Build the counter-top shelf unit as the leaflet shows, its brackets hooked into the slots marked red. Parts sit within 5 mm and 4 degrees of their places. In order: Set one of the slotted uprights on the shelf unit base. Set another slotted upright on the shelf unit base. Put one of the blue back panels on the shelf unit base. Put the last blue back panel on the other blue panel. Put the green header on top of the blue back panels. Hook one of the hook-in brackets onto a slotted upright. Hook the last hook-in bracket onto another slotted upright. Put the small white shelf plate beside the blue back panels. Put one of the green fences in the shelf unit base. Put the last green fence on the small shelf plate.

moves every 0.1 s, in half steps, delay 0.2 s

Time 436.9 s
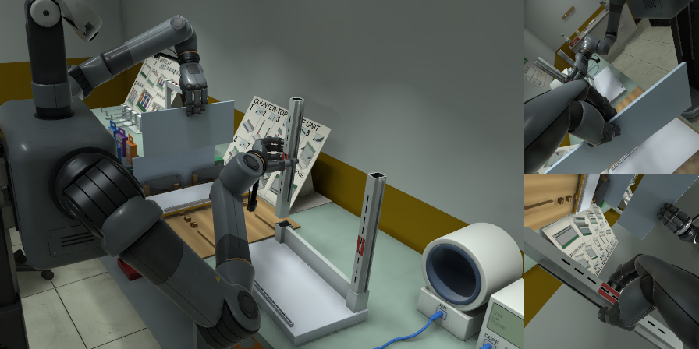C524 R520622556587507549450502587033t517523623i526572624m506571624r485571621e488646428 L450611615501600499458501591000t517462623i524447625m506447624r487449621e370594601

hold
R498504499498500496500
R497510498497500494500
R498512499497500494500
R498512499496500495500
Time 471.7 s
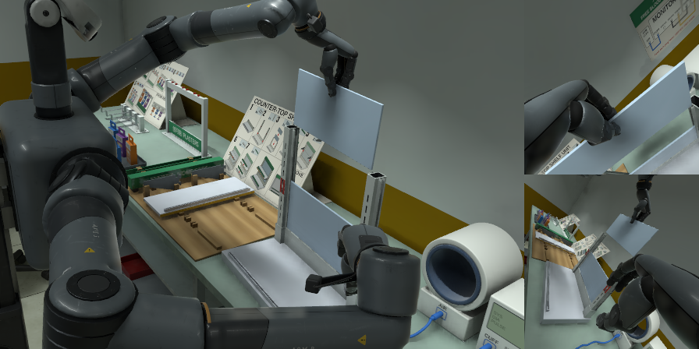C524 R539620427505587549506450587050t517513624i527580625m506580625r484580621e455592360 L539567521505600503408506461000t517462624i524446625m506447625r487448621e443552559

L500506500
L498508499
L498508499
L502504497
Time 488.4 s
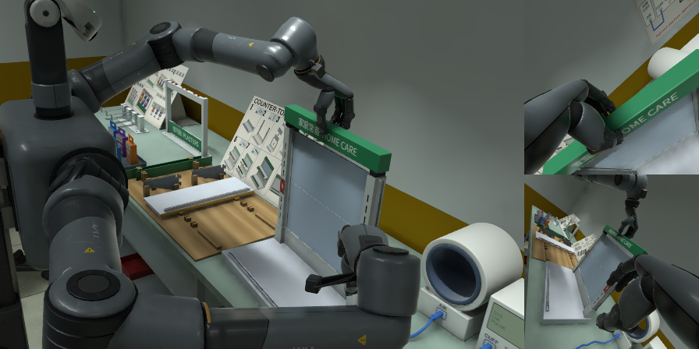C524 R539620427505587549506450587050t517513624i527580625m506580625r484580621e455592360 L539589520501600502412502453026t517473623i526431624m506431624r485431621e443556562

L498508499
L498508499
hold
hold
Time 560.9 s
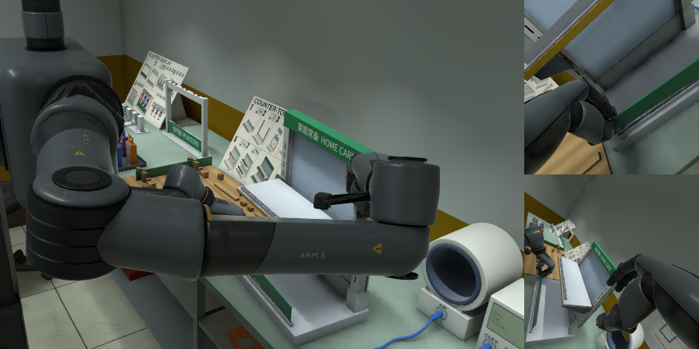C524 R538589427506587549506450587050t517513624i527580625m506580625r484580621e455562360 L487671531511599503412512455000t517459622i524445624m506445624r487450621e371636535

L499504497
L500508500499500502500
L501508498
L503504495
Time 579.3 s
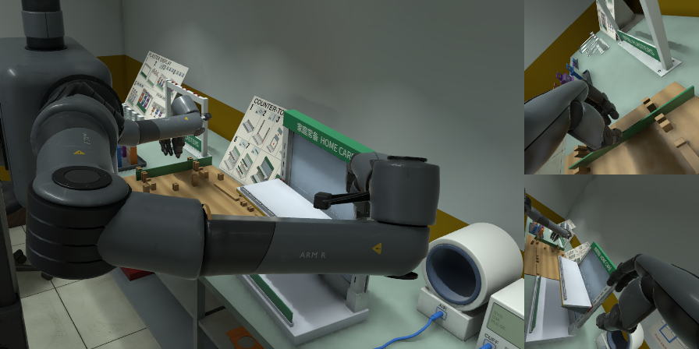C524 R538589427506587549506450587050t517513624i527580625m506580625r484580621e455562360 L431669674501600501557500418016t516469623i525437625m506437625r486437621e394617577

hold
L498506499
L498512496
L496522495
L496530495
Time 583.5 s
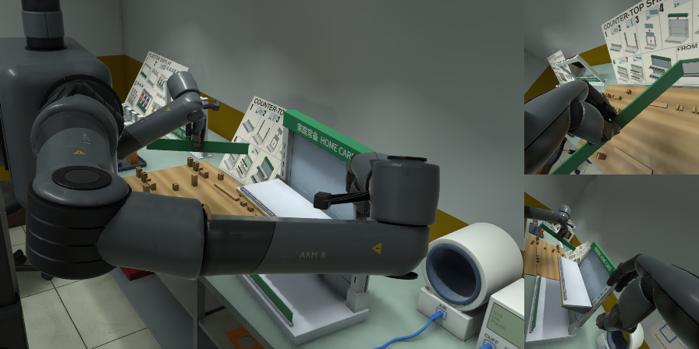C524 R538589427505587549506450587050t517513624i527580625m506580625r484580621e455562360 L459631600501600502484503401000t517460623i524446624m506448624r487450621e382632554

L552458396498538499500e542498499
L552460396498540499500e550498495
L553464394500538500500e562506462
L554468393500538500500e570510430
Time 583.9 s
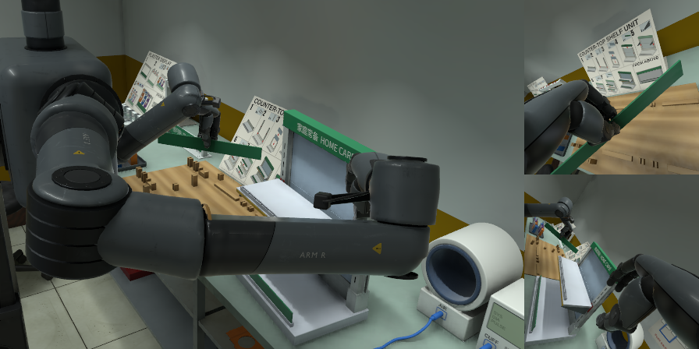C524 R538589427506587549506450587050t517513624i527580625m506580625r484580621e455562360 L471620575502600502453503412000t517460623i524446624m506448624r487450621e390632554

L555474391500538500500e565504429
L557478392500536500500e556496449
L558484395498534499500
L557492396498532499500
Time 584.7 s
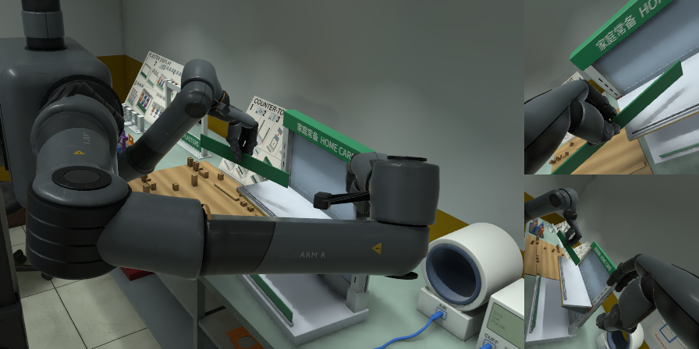C524 R538589427506587549506450587050t517513624i527580625m506580625r484580621e455562360 L493614530503600502418503443000t517460623i524446624m506448624r487451621e414629537

L551528414498514499500e541476517
L543528430498510499500e533480510
L532522449498506499500e526482506
L519514467498504499500e521484512
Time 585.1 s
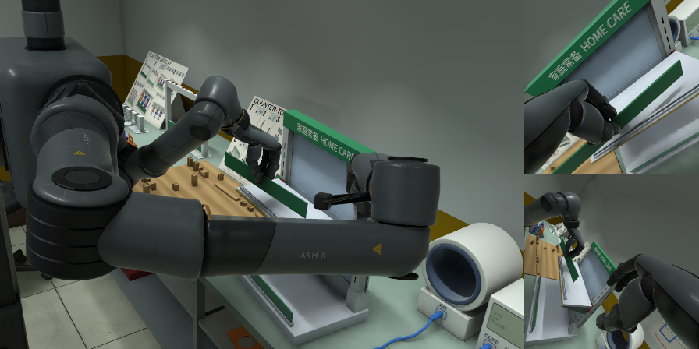C524 R539589427506587549506450587050t517513624i527580625m506580625r484580621e455562360 L505619510503600502411503454000t517460623i524446624m506448624r487451621e423624539

L509506485e509490512
L504502498e501498505
hold
hold
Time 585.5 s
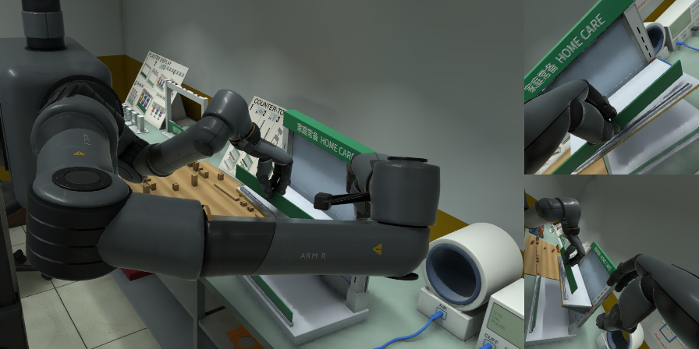C524 R539589427506587549506450587050t517513624i527580625m506580625r484580621e455562360 L509621503503600502410503456000t517460623i524446624m506448624r487451621e426622540

hold
hold
L499502502501502498500e498498511
L498504503501506498500e498496522
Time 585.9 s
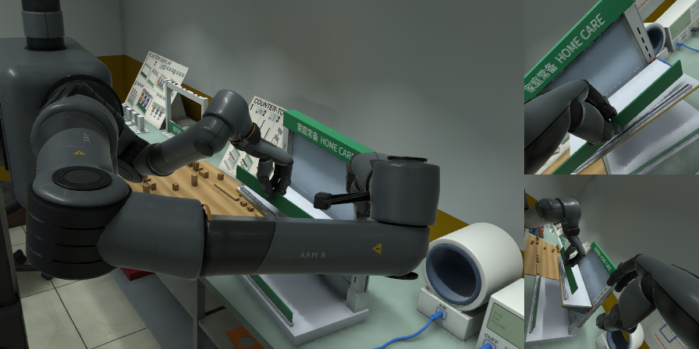C524 R538589427506587549506450587050t517513624i527580625m506580625r484580621e455562360 L509621503503600502410503456000t517460623i524446624m506448624r487451621e425622540

L499504506499510497500e496496530
L500508507500512496500
L499512506500510496500e491496532
L498514503501508498500e492494533
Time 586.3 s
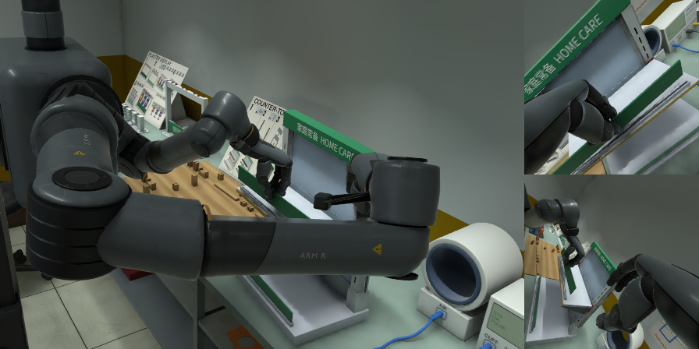C524 R538589427505587549506450587050t517513624i527580625m506580625r484580621e455562360 L509623504506600502408506462000t517460623i524446624m506448624r487451621e424622546

L501512503501506498500e496492526
L502508501e500494519
Le501496510
hold
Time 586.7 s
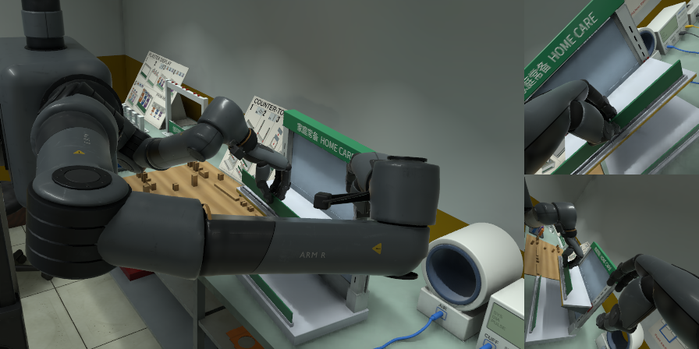C524 R538589427506587549506450587050t517513624i527580625m506580625r484580621e455562360 L509626505507600503406508466000t517460623i524446624m506448624r487451621e424620552

hold
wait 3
L497500501
hold
hold
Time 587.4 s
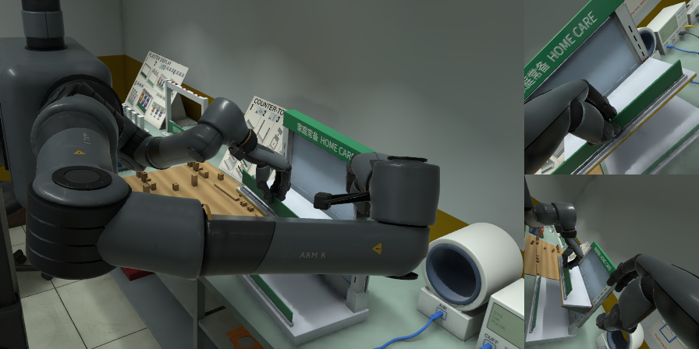C524 R539589427505587549506450587050t517513624i527580625m506580625r484580621e455562360 L509626505507600502406507466000t517460623i524446624m506448624r487451621e424620552

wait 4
L500500500
L502502501500498500500e506494510
L503506499e507490516
L502508501e504490516
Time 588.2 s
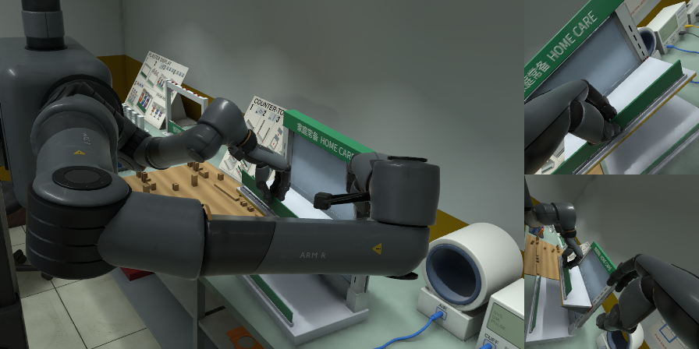C524 R538589427506587549506450587050t517513624i527580625m506580625r484580621e455562360 L509626505507600502406507466000t517460623i524446624m506448624r487451621e424620553

L501508498e503490515
L501504494t505469484i498520490m500507497r501507496e506490513
L503504495e507492509
L501506498498500499500
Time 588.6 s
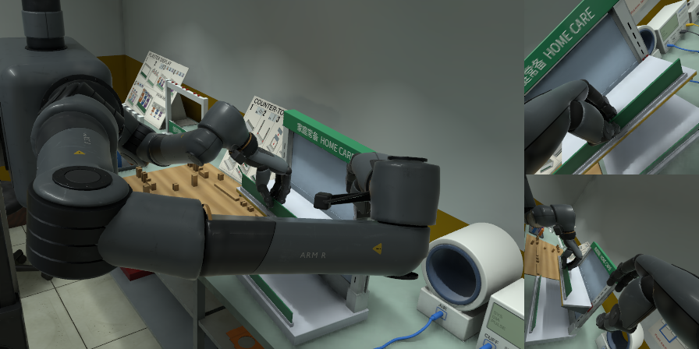C524 R538589427506587549506450587050t517513624i527580625m506580625r484580621e455562360 L510627504507600502406508466000t517460623i524446624m506448624r487451621e425617556

L499508502
L498510503498500499500
L498510503498500499500
L499508502498500499500
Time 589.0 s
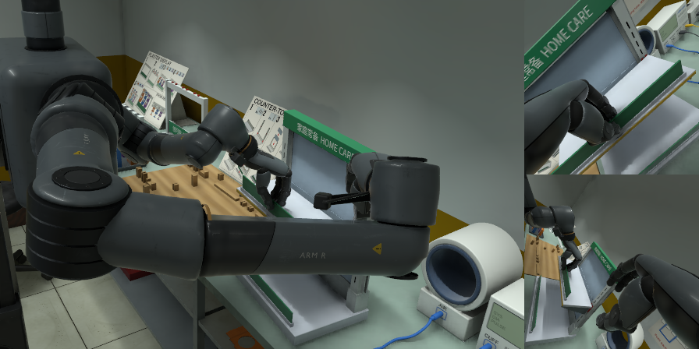C524 R538589427506587549506450587050t517513624i527580625m506580625r484580621e455562360 L510629504508600501406508466000t517460623i524446624m506448624r487451621e424617557

hold
hold
hold
Lt503477490i499515494m500505498r500505497
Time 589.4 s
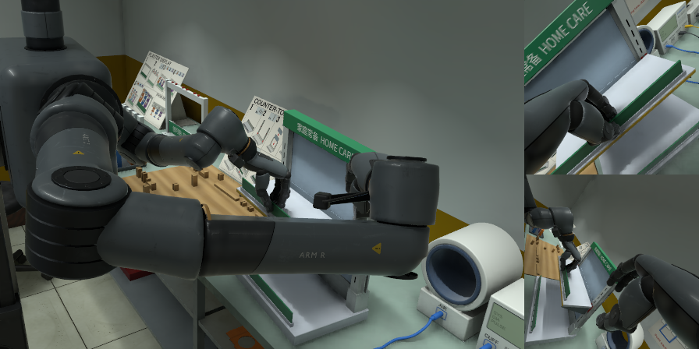C524 R538589427506587549506450587050t517513624i527580625m506580625r484580621e455562360 L509630504508600500406508466000t517460623i524446624m506448624r487451620e424618557

Lt501493498i500504499m500501500r500501499
Lt500501500i500499500m500499500r500499500
Lt500501500i500499500m500499500r500499500
Lt500501500i500498500m500498500r500498500
Lt500502500i500498500m500497500r500497500
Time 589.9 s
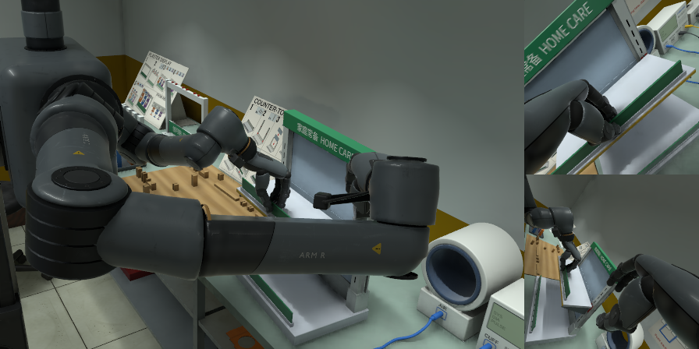C524 R538589427506587549506450587050t517513624i527580625m506580625r484580621e455562360 L509630504508600500406508466000t517462623i524444625m506447625r487449621e424618557

Lt500506500i501494500m500492500r499492500
Lt500508500i501493500m500492500r499489500
Lt500505500i500495500
hold
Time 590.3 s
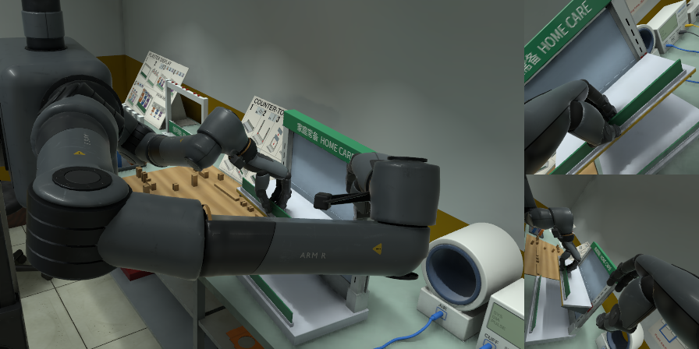C524 R538589427506587549506450587050t517513624i527580625m506580625r484580621e455562360 L510630504508600501406508466009t517466623i525440625m506441625r487444620e424618557

hold
hold
hold
L500490500
L498480499
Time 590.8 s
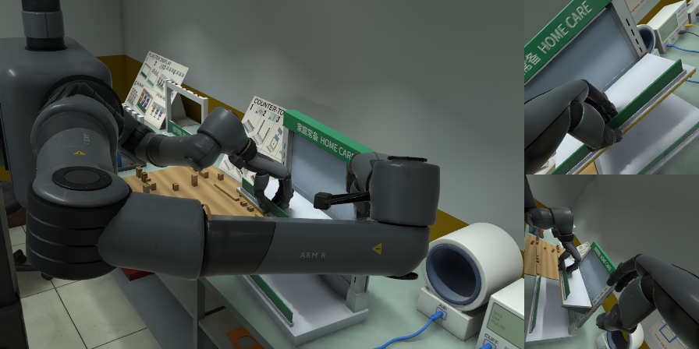C524 R538589427506587549506450587050t517513624i527580625m506580625r484580621e455562360 L510630504508600501406508465016t517469623i525437625m506437625r486437620e424618557

L497468501
L491458507
L469460533
L446472561e455506545
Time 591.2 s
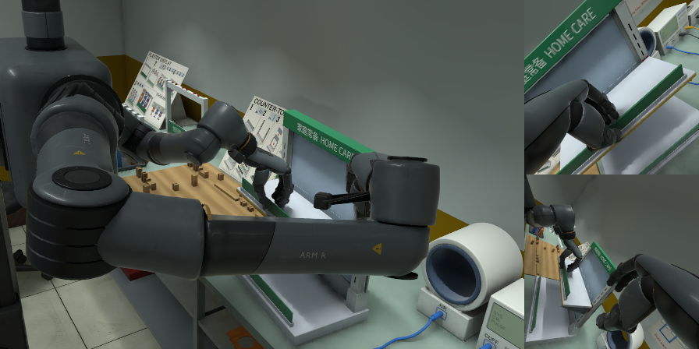C524 R538589427506587549506450587050t517513624i527580625m506580625r484580621e455562360 L509625505508600501406508466016t517469623i525437625m506437625r486437620e425617557

L432484580e430508559
L425492588e415510557
L425496588e406508553
L428496583
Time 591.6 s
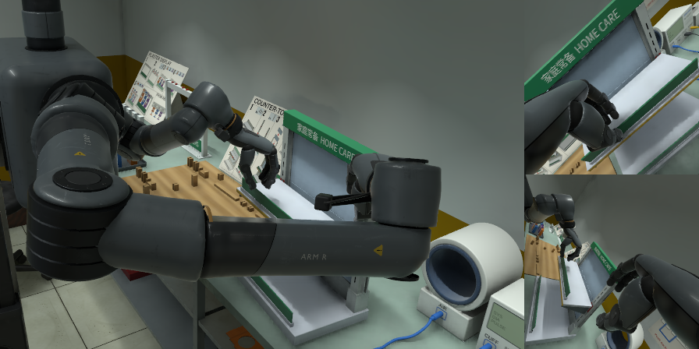C524 R538589427505587549506450587050t517513624i527580625m506580625r484580621e455562360 L497619518509600500406508466016t517469623i525437625m506437625r486437620e411619568

L440498569
L451498555
L460496548500500500500e436550443
L461496547e449602339
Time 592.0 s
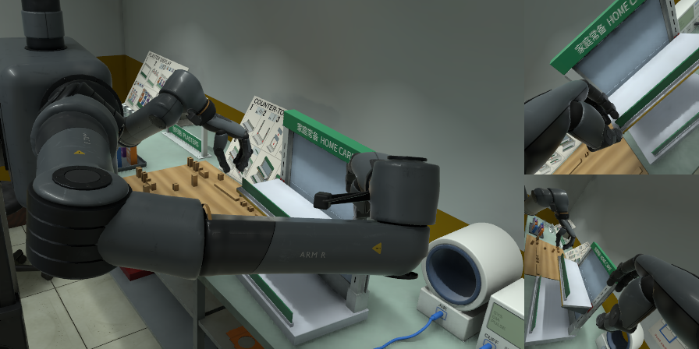C524 R538589427505587549506450587050t517513624i527580625m506580625r484580621e455562360 L483619535509600500406508466016t517469623i525437625m506437625r486437620e392619576

L459498546502500501500e471596281
L459498546e500556272
L468500539e521518311
L477502528e525496371
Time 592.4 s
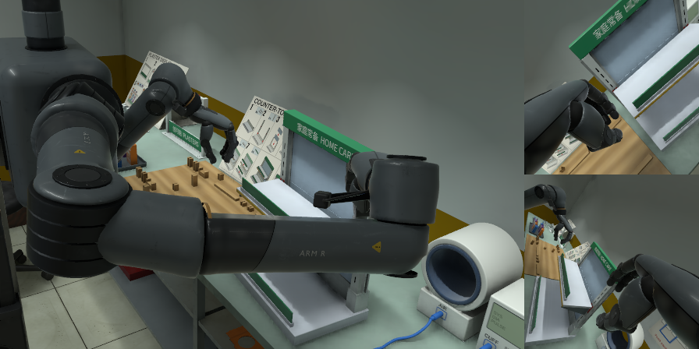C524 R538589427506587549506450587050t517513624i527580625m506580625r484580621e455562360 L473617547509600500406509466016t517469623i525437625m506437625r486437620e385636535

L487502518e518492434
L496502507502498501500
hold
hold
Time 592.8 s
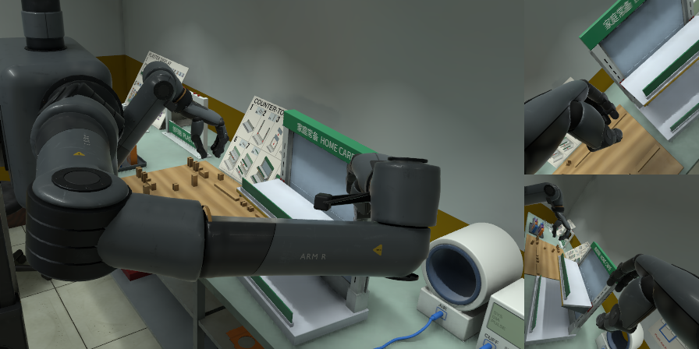C524 R539589427505587549506450587050t517513624i527580625m506580625r484580621e455562360 L470618551509600500406508466016t517469623i525437625m506437625r486437620e388636517

hold
hold
hold
hold
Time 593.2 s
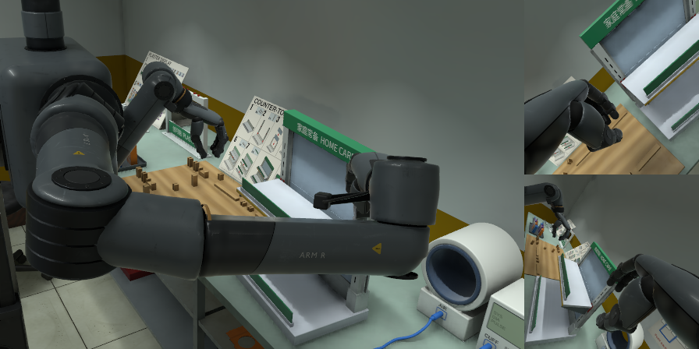C524 R538589427506587549506450587050t517513624i527580625m506580625r484580621e455562360 L470618551509600501407508465016t517469623i525437625m506437625r486437620e388636517

hold
hold
hold
hold
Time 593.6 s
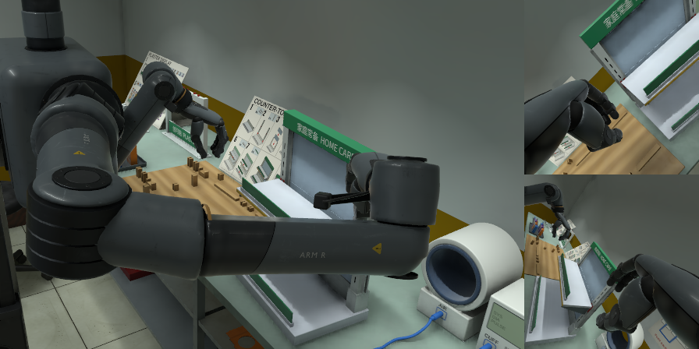C524 R538589427506587549506450587050t517513624i527580625m506580625r484580621e455562360 L470618551508600501407508465016t517469623i525437625m506437625r486437620e388636517

hold
hold
hold
hold
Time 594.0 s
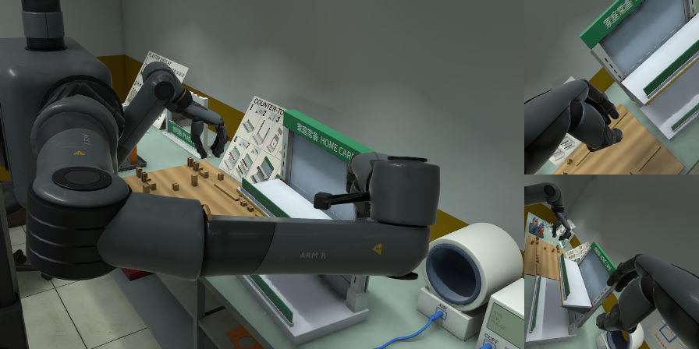C524 R538589427506587549506450587050t517513624i527580625m506580625r484580621e455562360 L470618551508600501407508465016t517469623i525437625m506437625r486437620e388636517

hold
hold
hold
hold
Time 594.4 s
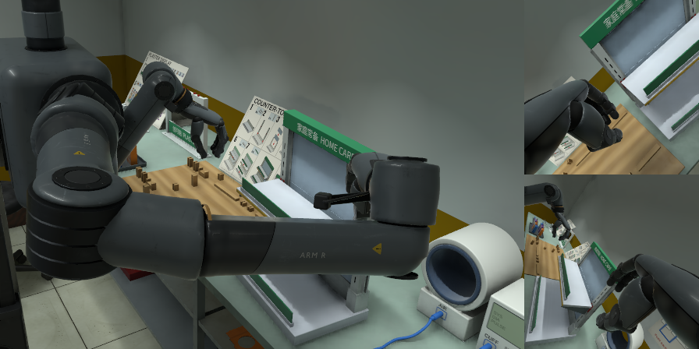C524 R538589427506587549506450587050t517513624i527580625m506580625r484580621e455562360 L470618551508600501407508465016t517469623i525437625m506437625r486437620e388636517

done
